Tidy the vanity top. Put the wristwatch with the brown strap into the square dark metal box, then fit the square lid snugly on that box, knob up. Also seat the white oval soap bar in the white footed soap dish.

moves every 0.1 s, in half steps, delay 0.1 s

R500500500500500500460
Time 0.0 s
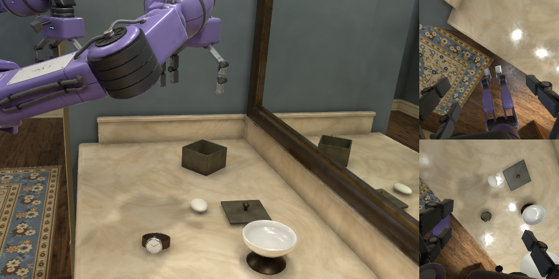C520 R494560494500600500587500451128e469533421 L398570558500600500587500451128e321530584

R502512492500506500460
R504532478500516500460
R503552466500524500500e511570472
R505564456500528500500e503566462
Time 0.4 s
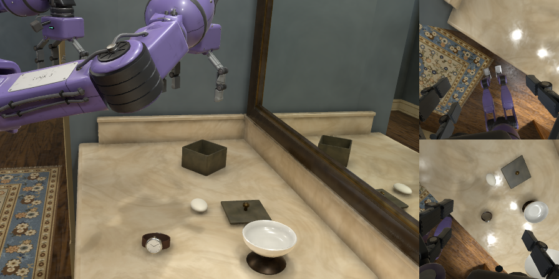C520 R494565491500600501583500444126e470539419 L398570558500600500587500451128e321530584

R505570452498532500464e495560454
R505576446500536502500e487552446
R501582442500540502500e477546434
R485576432498542500500e469540429
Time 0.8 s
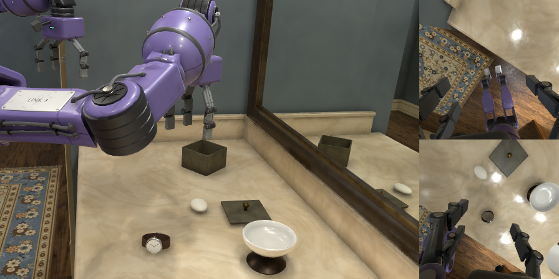C520 R495581480500600501566501425088e469553409 L398570558500600500587500451128e321530584

R465566431498542500500e458530421
R453566443500542500500e452508423
R447576457500540500500e453496433
R453588471500540502500e461504449
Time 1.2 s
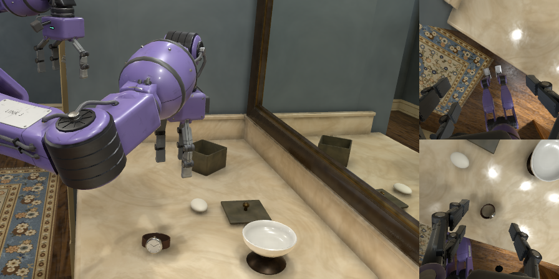C520 R487597466501600500538500407085e460559392 L398570558500600500587500451128e321530584

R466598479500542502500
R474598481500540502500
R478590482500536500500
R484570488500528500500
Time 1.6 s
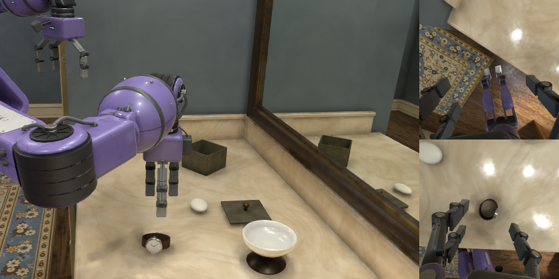C520 R480618461500600500507500400085e453562382 L399570558500600500587500451128e321530584

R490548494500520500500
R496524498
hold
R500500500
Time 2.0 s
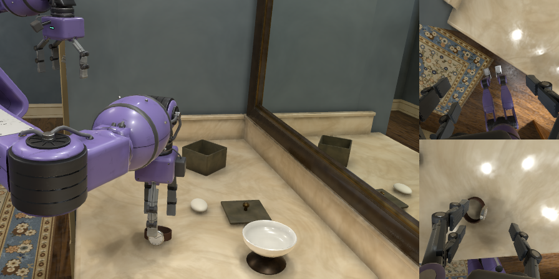C520 R478627460500600499495500400085e451565380 L398570558500600500587500451128e321530584

hold
R500500502
R500496514
R501494528
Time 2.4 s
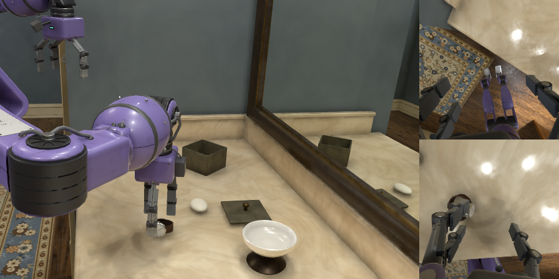C520 R478627460500600500495500400085e451565380 L398570558500600500587500451128e321530584

R501492542500498500500
R501494550
R501500540500498500500
R500508524
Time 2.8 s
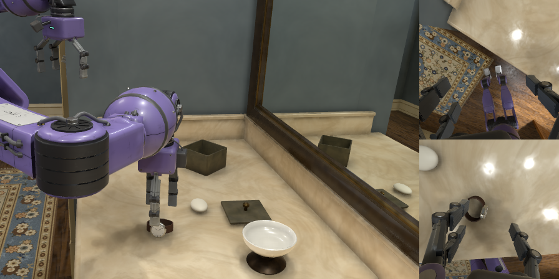C520 R478626469500600499496499400085e457561387 L398570558500600500587500451128e321530584

R500508510502498500500e504490506
hold
R500500500
hold
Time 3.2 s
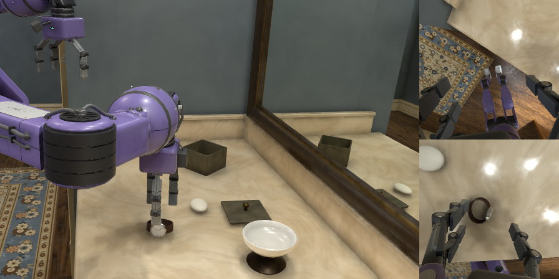C520 R478627472500600500497500400085e459559390 L398570558500600500587500451128e321531584

R500500502
R500498510
R500496522500502500500
R500498524
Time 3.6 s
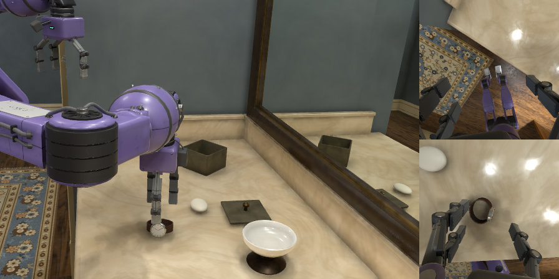C520 R478627473500600500497500400085e459559390 L398570558500600500587500451128e321531584

R500502520
R500504510
hold
hold
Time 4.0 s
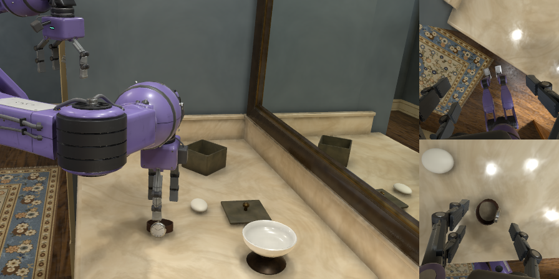C520 R478627477500600500497500400085e462556394 L398570558500600500587500451128e321531584

hold
R500518500
R500536500
R500544500
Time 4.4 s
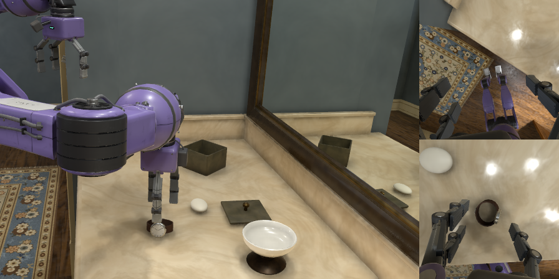C520 R478630477500600500497500400085e462557394 L398570558500600500587500451128e321531584

R500544500
R500538500
R500530500
R500518500
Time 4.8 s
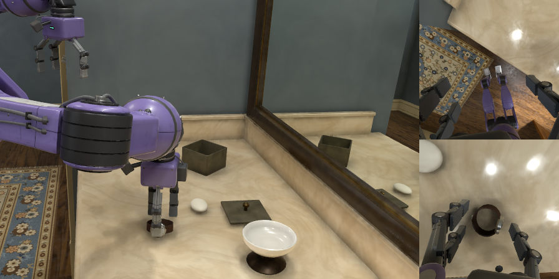C520 R478639477500600500497500400085e463556396 L398570558500600500587500451128e321531584

hold
hold
R500498500500500500460
R500500500500500500460
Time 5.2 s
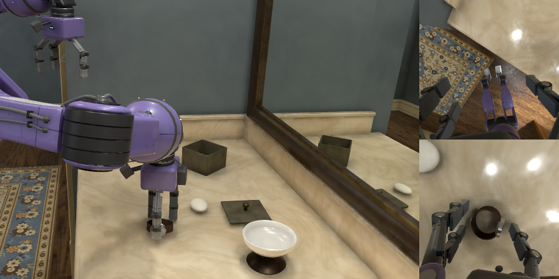C520 R478640477500600500497500400085e463556397 L398570558500600500587500451128e321531584

R500500500500500500460
hold
R500500500500500500460
R500500500500500500460
R500500500500500500460
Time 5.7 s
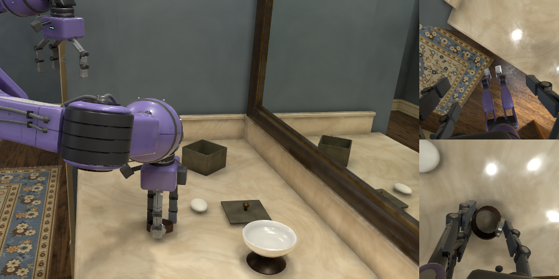C520 R478640477500600500497500400056e463556397 L398570558500600500587500451128e321531584

R500500500500500500490
R500500500500500500490
R500500500500500500490
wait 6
Re498526492
Re496550488
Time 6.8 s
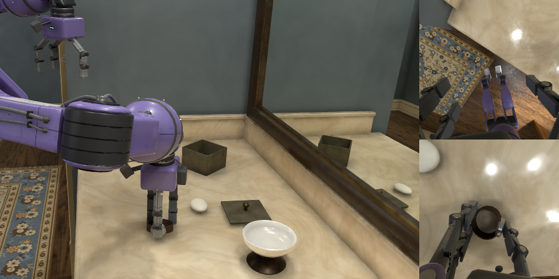C520 R478640477500600500497500400055e463556397 L398570558500600500587500451128e321531584

Re496558490 Le502504502
Re494560492
Re494560496 Le500490498
Re490568496
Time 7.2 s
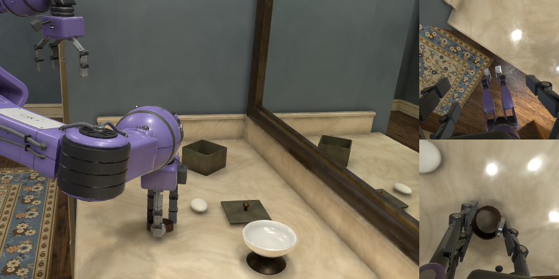C520 R478640477501600500497500400055e462568394 L399570558500600500587500451128e321531584

Re490566502
Re488570504
R500494500e490558508
R500472500500498500500
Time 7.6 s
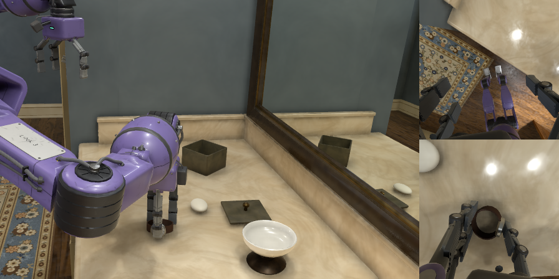C520 R478640476500600500497500400055e460583394 L398570558500600500587500451128e321530584

R502448504500492500500e512464504
R504428520500484500500e526434515
R509422542498480502500
R515436566498478502500
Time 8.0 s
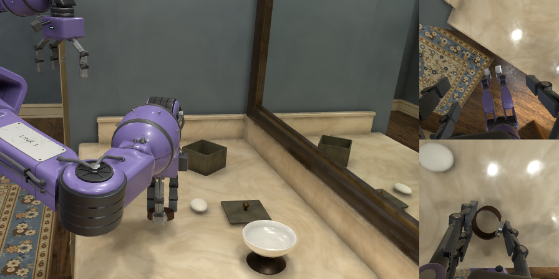C520 R479630478501600500503500400055e462579396 L398570558500600500587500451128e321530583

R520454582500478500500e543442573
R522468582502480500500e535444573
R520476576502482500500e529440565
R517482570502482500500e521448560
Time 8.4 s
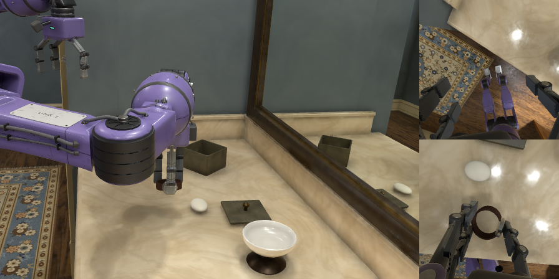C520 R482619494500600499519499402055e471564412 L399570558500600500587500451128e321530583

R515486564504484500500e517472554
R515490558504486500500e517512552 Le498498500
R515490558502488498500e517540556
R517494570500484500500e518560576
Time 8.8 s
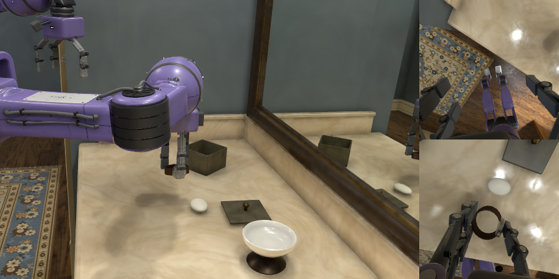C520 R486615508500600500531500405055e475559425 L398570558500600500587500451128e321530583

R522488592500478500500
R522488604500476498500e512532612
R522490604500476498500e506508606
R524488600502476498500e500494604
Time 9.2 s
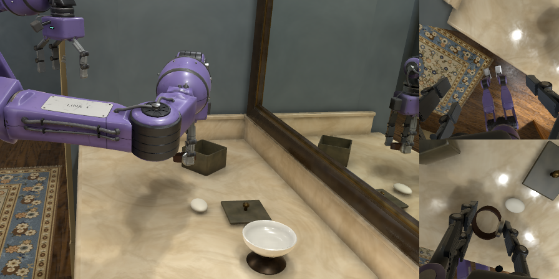C520 R491613527499600499545500411055e479569446 L399571558500600500587500451128e321530583

R524488600504476498500e492496602
R524494598502478498500
R524498598502478498500
R524502598502478498500
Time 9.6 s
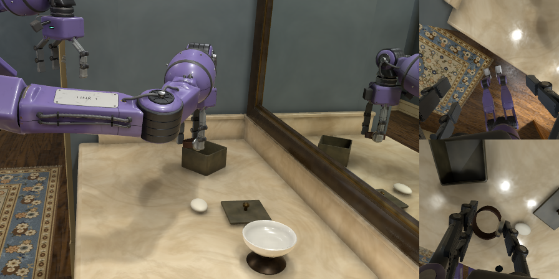C520 R496610549499600499560500420055e477569470 L398570558500600500587500451128e321530583

R524504596502478498500
R522514590502478498500
R522524586502478498500
R517532564502482496500
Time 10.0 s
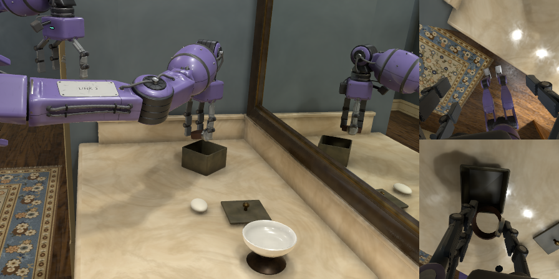C520 R501611569498600499573501432055e468567494 L398570558500600500587500451128e321530583

R511536536502488496500
R506528514502494498500
hold
R502502500
